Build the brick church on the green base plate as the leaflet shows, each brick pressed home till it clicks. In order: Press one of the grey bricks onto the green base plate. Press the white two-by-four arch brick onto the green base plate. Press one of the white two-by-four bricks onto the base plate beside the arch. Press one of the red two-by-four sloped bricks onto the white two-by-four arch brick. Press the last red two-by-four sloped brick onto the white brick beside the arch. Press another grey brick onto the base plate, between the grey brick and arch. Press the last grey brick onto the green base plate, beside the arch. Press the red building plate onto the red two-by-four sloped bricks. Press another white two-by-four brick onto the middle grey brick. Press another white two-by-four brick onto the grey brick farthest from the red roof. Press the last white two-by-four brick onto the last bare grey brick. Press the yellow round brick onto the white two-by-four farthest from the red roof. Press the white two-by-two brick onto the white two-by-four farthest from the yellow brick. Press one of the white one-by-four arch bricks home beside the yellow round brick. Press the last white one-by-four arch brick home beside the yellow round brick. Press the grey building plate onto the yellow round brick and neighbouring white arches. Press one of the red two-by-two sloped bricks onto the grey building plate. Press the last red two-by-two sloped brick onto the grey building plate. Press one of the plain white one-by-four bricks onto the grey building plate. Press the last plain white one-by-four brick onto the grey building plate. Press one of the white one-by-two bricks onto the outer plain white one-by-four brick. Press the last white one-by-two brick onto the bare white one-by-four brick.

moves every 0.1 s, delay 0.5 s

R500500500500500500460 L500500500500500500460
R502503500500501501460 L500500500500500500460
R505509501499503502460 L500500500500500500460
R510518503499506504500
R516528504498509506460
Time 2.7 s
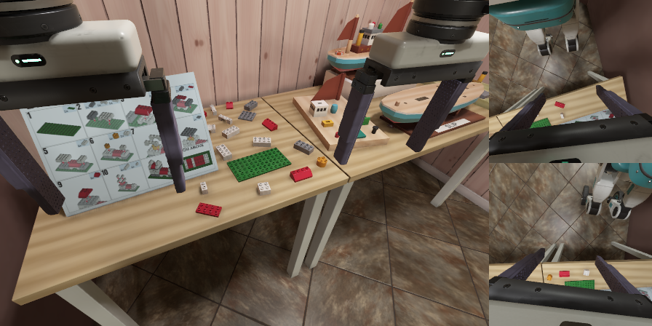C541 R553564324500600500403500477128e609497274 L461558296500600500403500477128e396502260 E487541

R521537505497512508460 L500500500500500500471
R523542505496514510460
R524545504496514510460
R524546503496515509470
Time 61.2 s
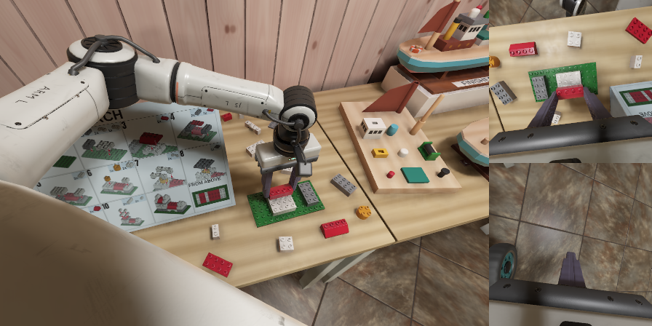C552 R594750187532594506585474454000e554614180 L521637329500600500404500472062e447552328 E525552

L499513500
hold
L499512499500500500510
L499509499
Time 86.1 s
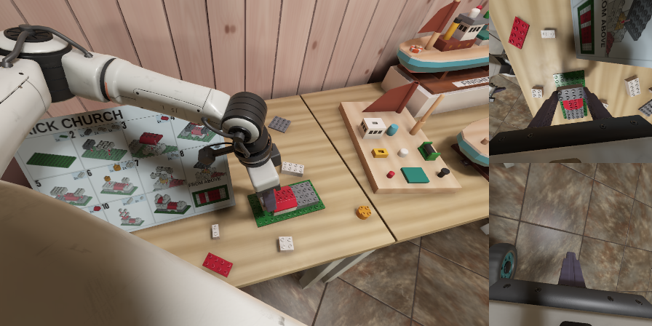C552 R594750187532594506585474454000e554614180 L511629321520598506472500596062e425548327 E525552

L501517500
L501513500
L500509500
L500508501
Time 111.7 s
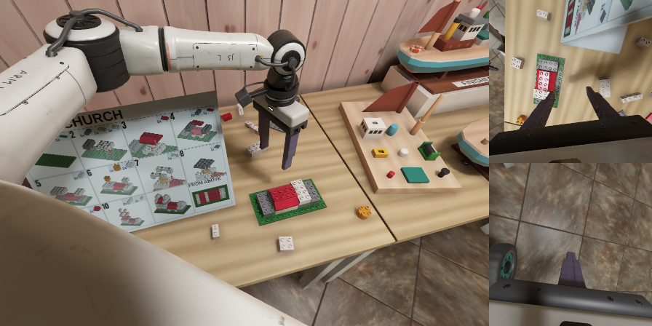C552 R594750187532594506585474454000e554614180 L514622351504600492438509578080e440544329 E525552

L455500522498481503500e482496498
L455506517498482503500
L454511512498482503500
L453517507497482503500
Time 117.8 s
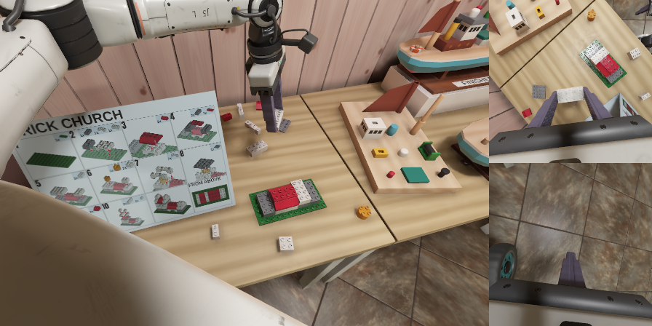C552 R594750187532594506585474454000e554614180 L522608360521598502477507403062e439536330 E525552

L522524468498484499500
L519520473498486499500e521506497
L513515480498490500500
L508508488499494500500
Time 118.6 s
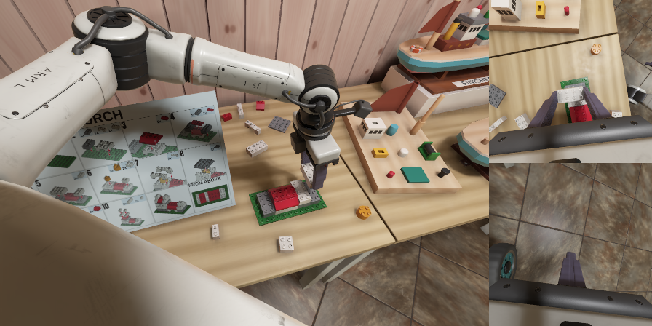C552 R594750187532594506585474454000e554614180 L542627332520598506525501403062e456543328 E525552

hold
hold
L499500500
hold
hold
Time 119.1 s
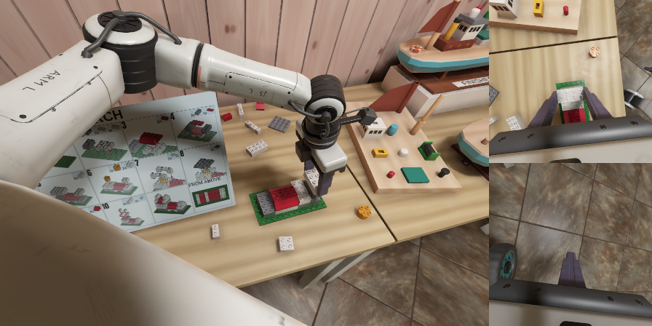C552 R594750187532594506585474454000e554614180 L543628331520598506527500404062e457544328 E525552

hold
L500506501
L500512501
L500516500
L500517499
L500514499
L500510500
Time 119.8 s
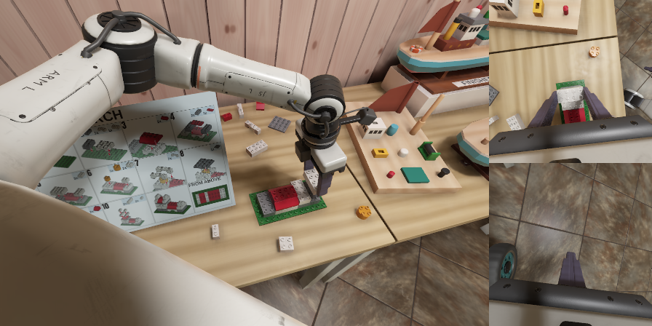C552 R594750187532594506585474454000e554614180 L543628331520598506527500404062e457544328 E525552

L501508500
L501509500
L500513500
L499514500
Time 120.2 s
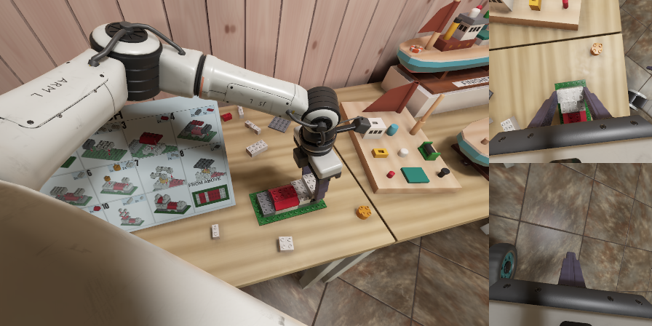C552 R594750187532594506585474454000e554614180 L543635331520598506527500404062e458548327 E525552

hold
L498513500499500501510
L498509500
L497505499
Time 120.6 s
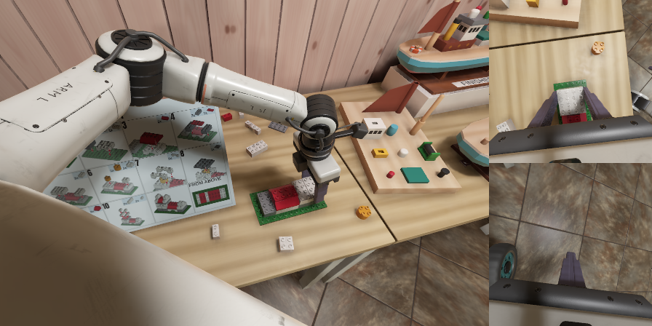C552 R595750187532594506585474454000e554614180 L544638331521598506527500404062e458549327 E525552

L497504499
L500498500501499499500
hold
L500499500500500500500
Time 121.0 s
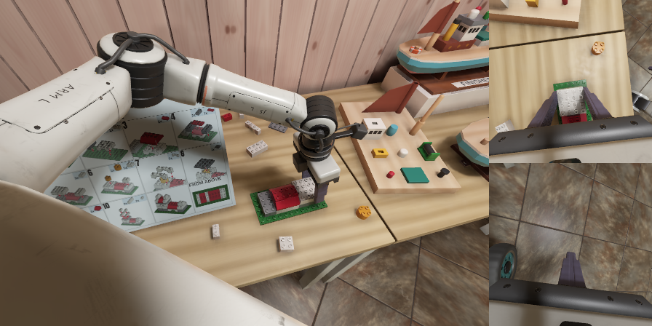C552 R595750187532594506585474454000e554614180 L544638332521598506527500404064e458550327 E525552

hold
L500500500
hold
hold
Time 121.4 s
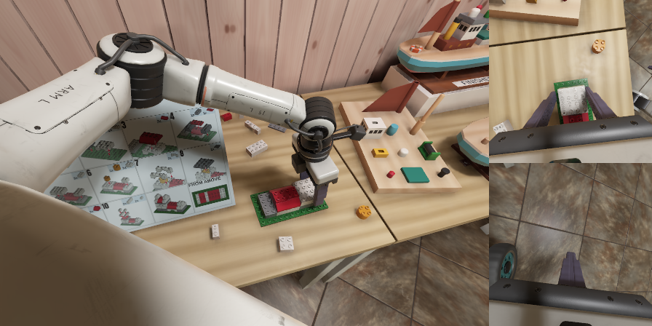C552 R594750187532594506585474454000e554614180 L543639331521598506528500404072e458550327 E525552

L500494500
L500487500
L499476501500501500500
L497469504500503501508
L491475510501509502500
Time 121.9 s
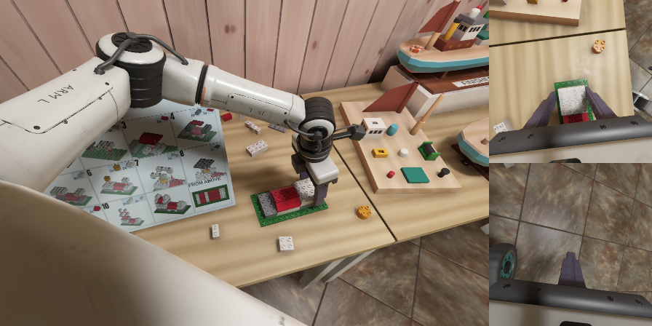C552 R594750187532594506585474454000e554614180 L543639331520598506528500404072e458550327 E525552

L485487517502515503500
L483497520502517504500
L483503521502517504500
L483505520502517504500
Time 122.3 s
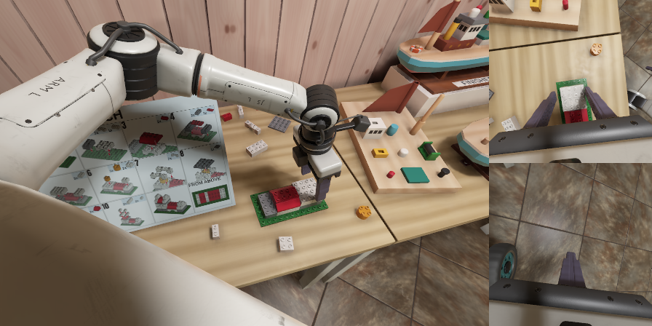C552 R594750187532594506585474454000e554614180 L543629332520598506526500403072e456545328 E525552

L482504521502517504500
L483502521502517504500
L483501520502517503500
L483500520501517503500
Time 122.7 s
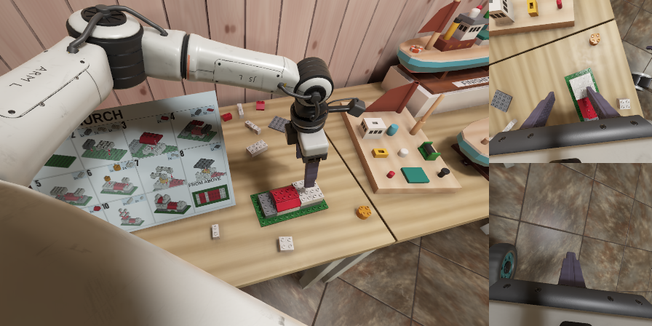C552 R594750187532594506585474454000e554614180 L535626340516599504501504400080e452543329 E525552

L483500521501518504500
L483502521501518504500
L483503520501517503500
L483505520501517503500
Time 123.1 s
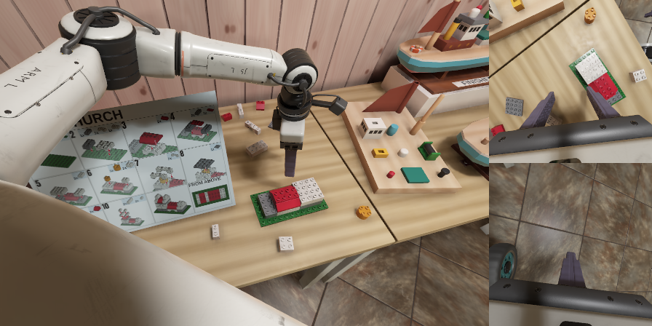C552 R594750187532594506585474454000e554614180 L529627348512599503478506403080e450543329 E525552

L483508520501518503500
L483511520500518504500
L483512520500517504500
L485512518500515503500
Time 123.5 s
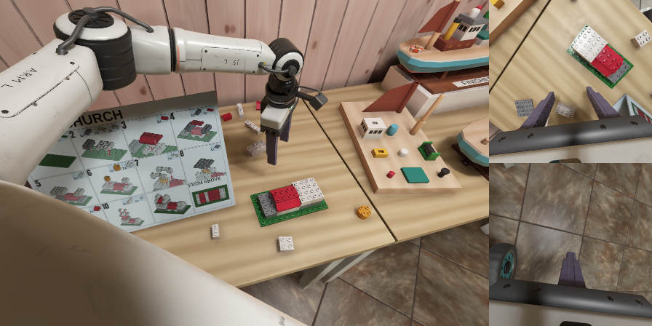C552 R594750187532594506585474454000e554614180 L520628358507600502449505414080e447544329 E525552

L487511516500513502500
L491508511500510501500
L495505507500506501500
L498502503
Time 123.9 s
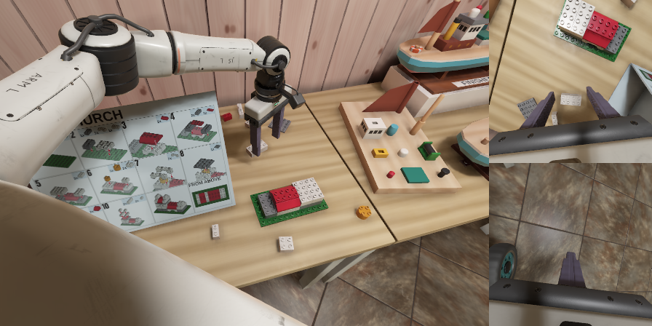C552 R594750187532594506585474454000e554614180 L512632367502600500428502431080e449546329 E525552

hold
L500500500501500500500
hold
hold
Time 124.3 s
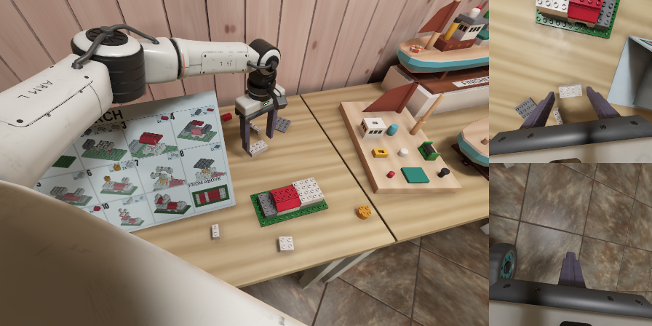C552 R595750187532594506585474454000e554614180 L508636373500600499418500443080e451549328 E525552

L500504500
L500509500
L500514500
L500516501
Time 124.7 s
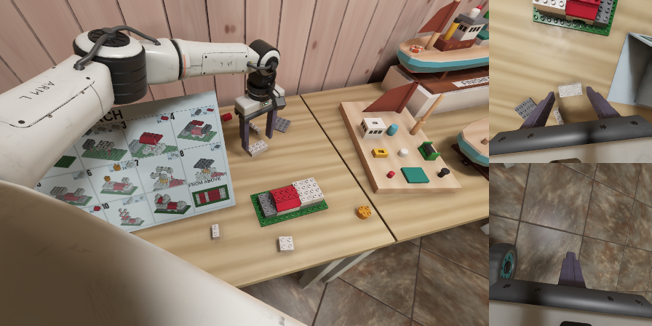C552 R594750187532594506585474454000e554614180 L508636373500600500418500443080e450549328 E525552

L500514501
L500510500500500500460
L500506500500500500460
L500503500500500500460
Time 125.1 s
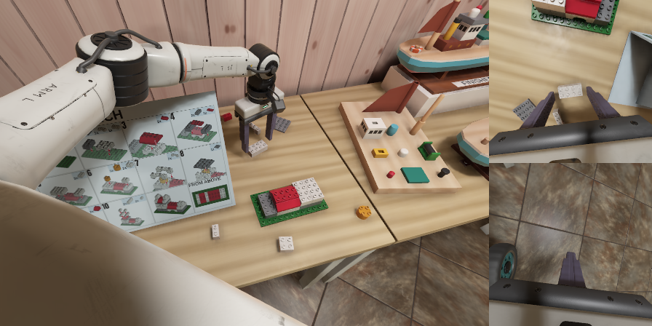C552 R594750187532594506585474454000e554614180 L508640373500600500418500443080e451551328 E525552

hold
hold
L500500500500500500460
L500500500500500500490
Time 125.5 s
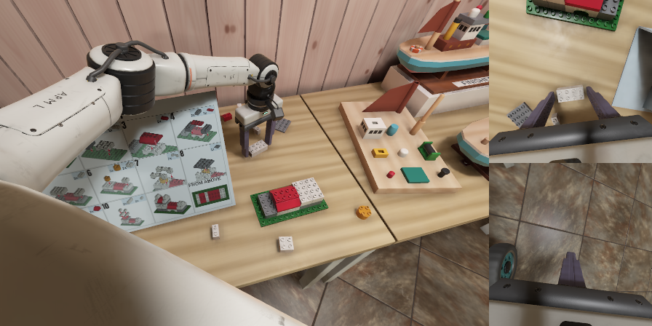C552 R594750187532594506585474454000e554614180 L508645373500600500418500443080e453554327 E525552

L500500500500500500490
L500500500500500500490
hold
hold
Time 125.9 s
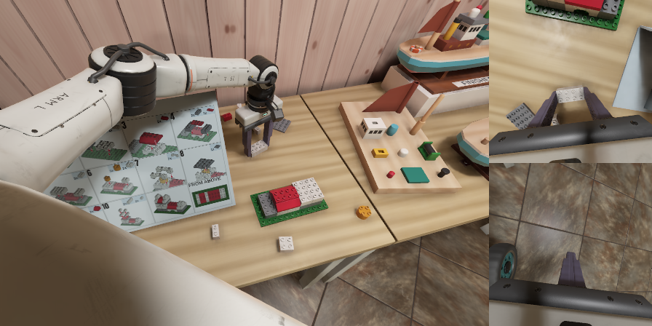C552 R594750187532594506585474454000e554614180 L508645373500600500418500443063e453554327 E525552

L500493500
L500485499
L500474496500497500500
L501467491500494500500
L501474483500488500500e486480504
L502486475499483500500
L502494472499481500500
L503496472499481500500
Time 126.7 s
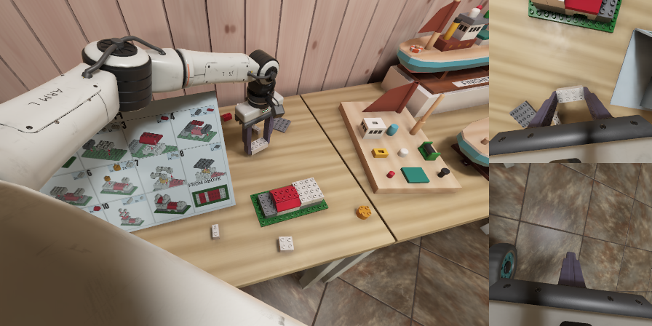C552 R594750187532594506585474454000e554614180 L508638372500600500419500442063e450550328 E525552

L502496473499481500500
L502495473500481500500
L502494472500481500500
L503493472499481500500
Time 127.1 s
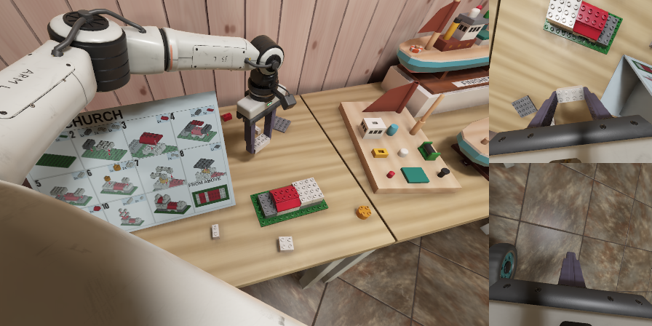C552 R594750187532594506585474454000e554614180 L509630362500600501434501425063e444543329 E525552

L503493473499481500500
L503494473499480500500
L502497472500480500500
L502499472500481500500
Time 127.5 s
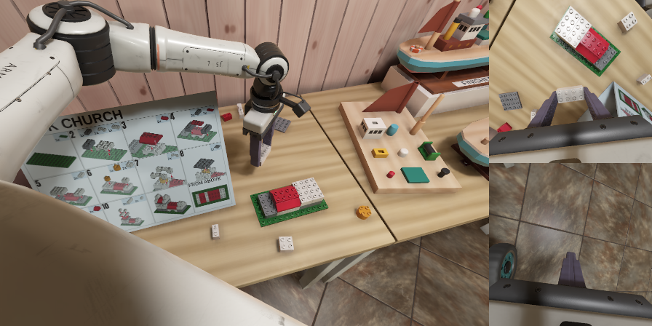C552 R594750187532594506585474454000e554614180 L510628350500600501459501409063e440541330 E525552

L502502473499481500500
L503505473499481500500
L503507475500483500500
L502507478500485500500e505500500
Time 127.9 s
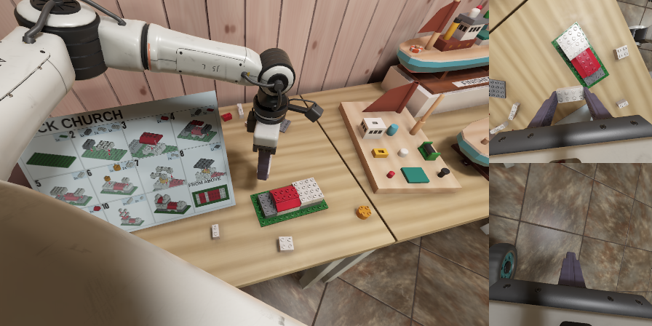C552 R594750187532594506585474454000e554614180 L511626339500600500484500401063e439540330 E525552

L501505484499489500500
L501503491499493500500
L501502495
hold
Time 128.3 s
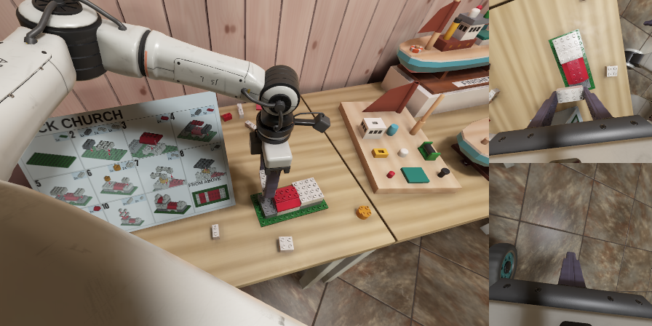C552 R594750187532594506585474454000e554614180 L512627326500600501516501401063e440540330 E525552

hold
hold
L499505501
L499511501
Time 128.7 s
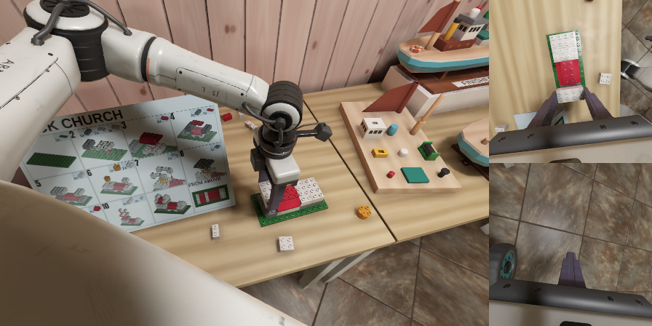C552 R594750187532594506585474454000e554614180 L513629321500600500528500404063e441540330 E525552

L500516500
L501517500
L501514500
L500510501
L500509500
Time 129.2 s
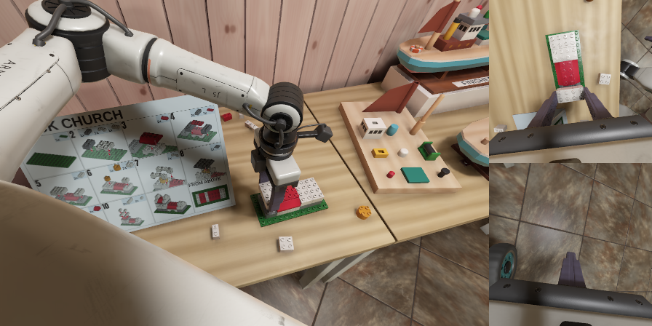C552 R594750187532594506585474454000e554614180 L512631321500600500528500404063e441542330 E525552

L500509500
L500512500
L499513500
L499513499
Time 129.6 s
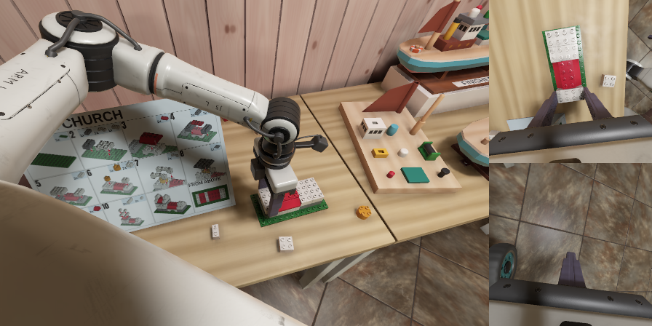C552 R594750187532594506585474454000e554614180 L513637321500600500528500404063e442544329 E525552

L499513499500499500510
L499509499
L499505499
L499504499499500500500
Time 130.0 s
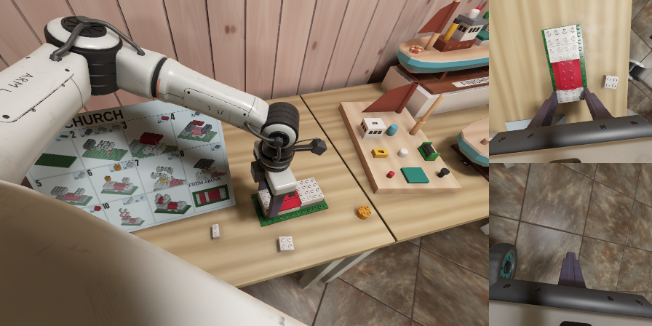C552 R595750187532594506585474454000e554614180 L513639322500600500528500404063e443546330 E525552

hold
L500498500
hold
hold
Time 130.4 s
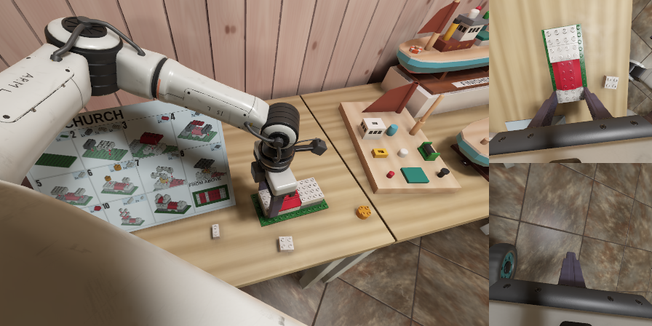C552 R595750187532594506585474454000e554614180 L513639321500600500528500404066e443546330 E525552

hold
L500493500
L500485501
L500472501
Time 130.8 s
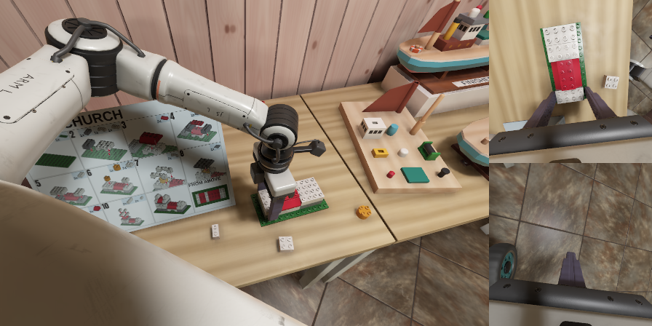C552 R594750187532594506585474454000e554614180 L513639321500600499528499404073e442546329 E525552

L500463504500498500507
L500471519500494500500
L500487532500490501500
L500500529500491501500
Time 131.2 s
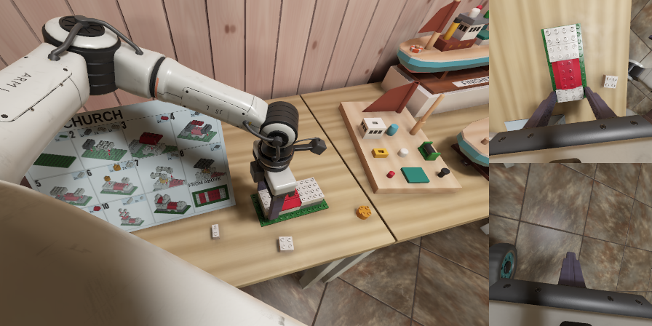C552 R594750187532594506585474454000e554614180 L513636321500600500528500404073e442544329 E525552

L501505517500494500500e502500500
L500504508
hold
hold
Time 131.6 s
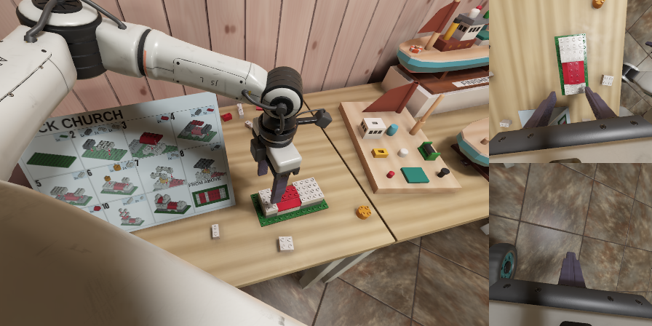C552 R595750187532594506585474454000e554614180 L513624329500600500536500407073e440539330 E525552

hold
hold
hold
B500500496
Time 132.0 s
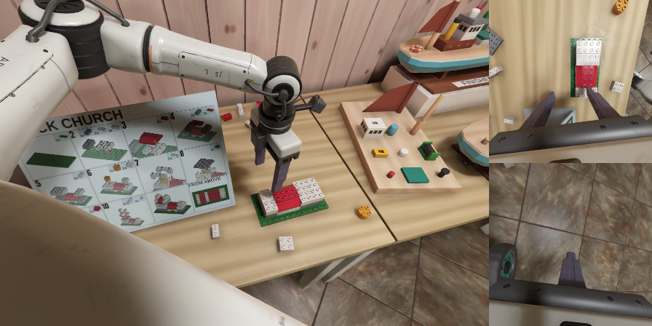C552 R594750187532594506585474454000e554614180 L513626334500600500541500409080e440539330 E525552

B500500486
B500500473
R500500499 L501500499 B500500459
B500500447
L501500500 B500500438
R500500500 L501500500 B500500432
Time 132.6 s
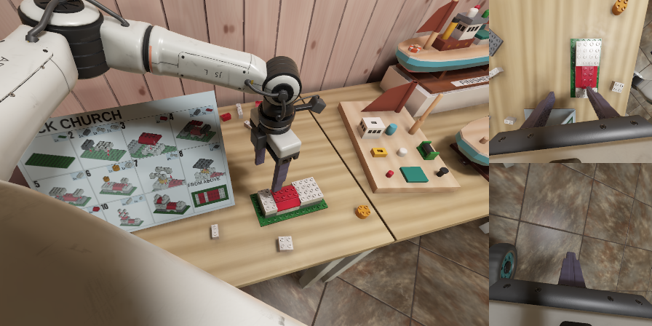C552 R595750187532594506585474454000e554614180 L513626334500600500541500409080e440539330 E525552

B500500429
B500500430
B500500434
B500500440
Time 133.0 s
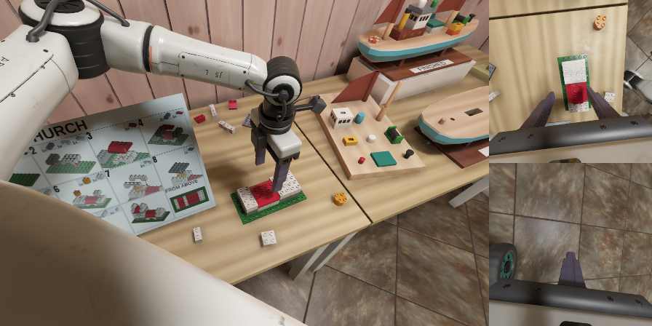C552 R594750186532595506585474454000e554614180 L513626334500600500541500409080e440539330 E525552

B500500449
B500500461
B500500474
L499500500 B500500488
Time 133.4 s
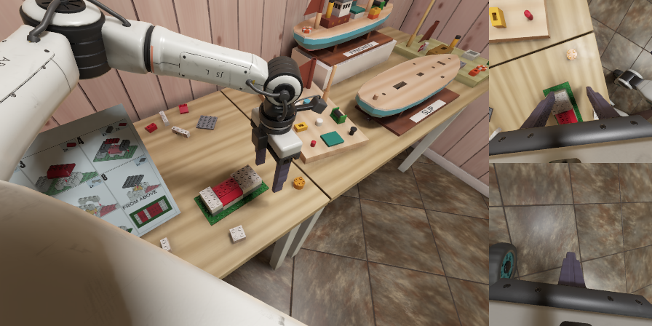C552 R594750186532595506585474454000e555614181 L513626334500600500541500409080e438539328 E525552

R500500501
L499500501
hold
hold
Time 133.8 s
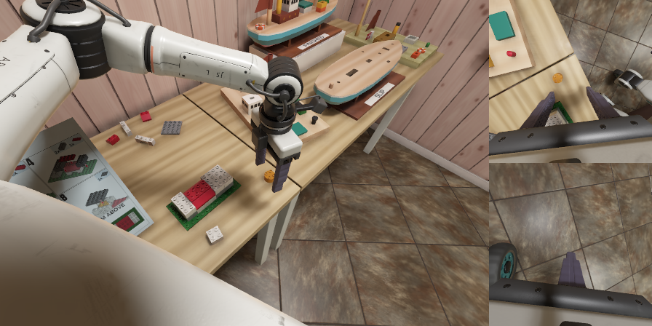C552 R594750186532594506585474454000e554614180 L513626334500600500541500409080e440539330 E525552

L500504505500498500468
L501510512500496500500
L502517521500494500500
L503520527500492500500
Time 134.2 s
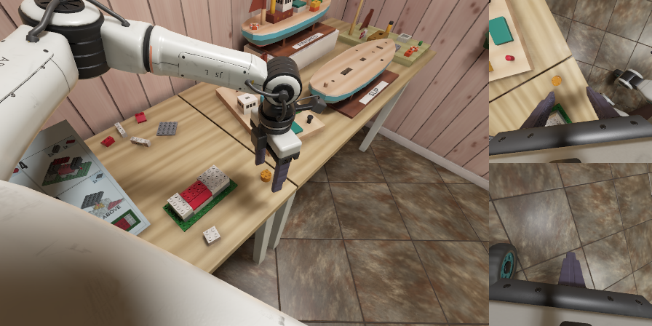C552 R595750187532594506585474454000e554614180 L513626334500600500541500409080e440539330 E525552

L503518523500493500500
L502513514501495500500
L501507506
hold
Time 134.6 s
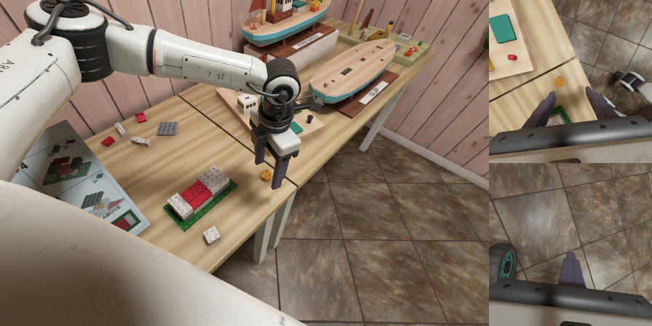C552 R595750187532594506585474454000e554614180 L513630339500600500547500412054e442542330 E525552

hold
hold
L499507500500500499500
L499515499
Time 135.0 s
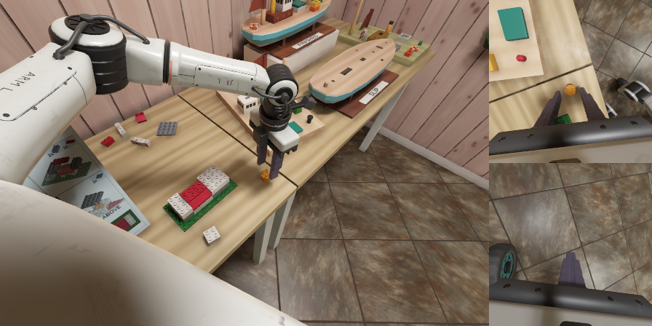C552 R594750187532594506585474454000e554614180 L514636346499600500553500415048e445545329 E525552

L499518499
L500515500500500500460
L500509500500500500460
L500504500500500500460
L500501500500500500465
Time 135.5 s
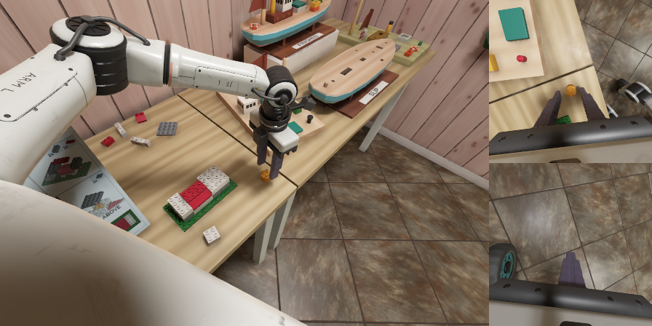C552 R594750187532594506585474454000e554614180 L514637346500600500553500415048e444546329 E525552

hold
hold
hold
hold
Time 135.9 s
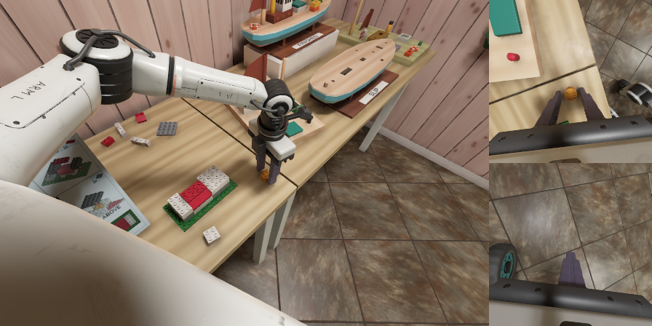C552 R594750187532594506585474454000e554614180 L514644346500600500553500415031e445550329 E525552

L500496500
L500489500
L500478500
L496470499500499500500
L486466497500497500500
L474468495499495500500
L463477493499493500500
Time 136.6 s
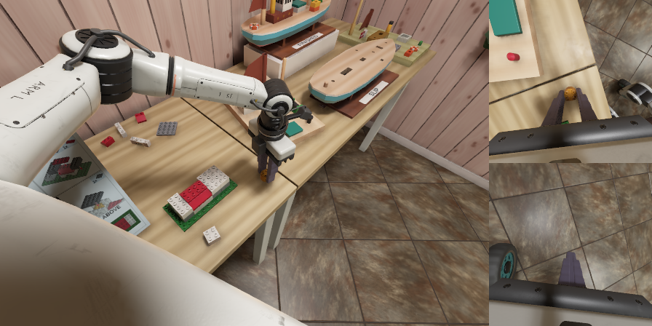C552 R594750187532594506585474454000e554614180 L514641346500600500553500415030e445548329 E525552

L456487491499492501500
L454496491499492501500e457492491
L455502491500492500500
L460507492500493500500
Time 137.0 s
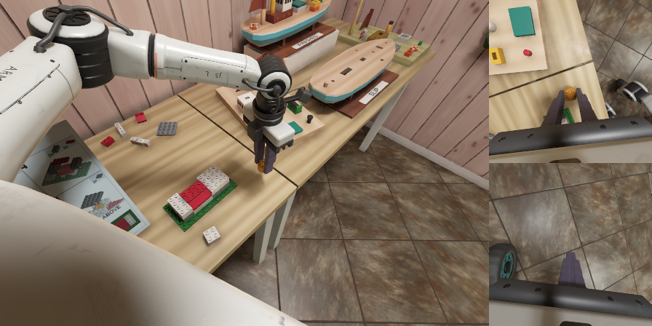C552 R594750187532594506585474454000e554614180 L507627345501600500557500418030e436541329 E525552

L467509494499494501500
L478507496499496501500
L487505497500497500500
L494503498
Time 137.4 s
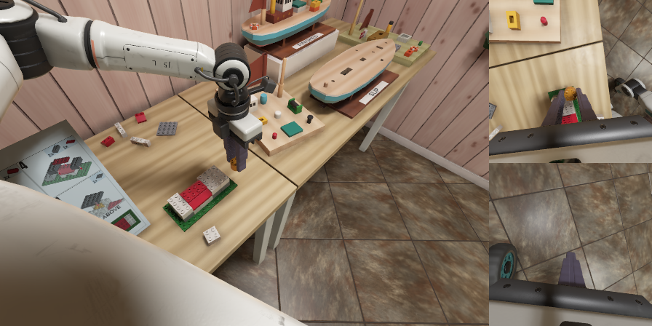C552 R594750187532594506585474454000e554614180 L488624341501600500567500426030e416538325 E525552

L498501500
hold
hold
L500504500
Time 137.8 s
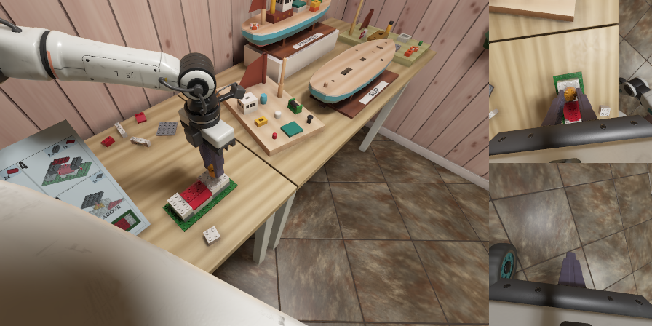C552 R594750187532594506585474454000e554614180 L477627339501600500572499430030e406539321 E525552

L499508500
L499509500
L500509500
L500508500
L500507500
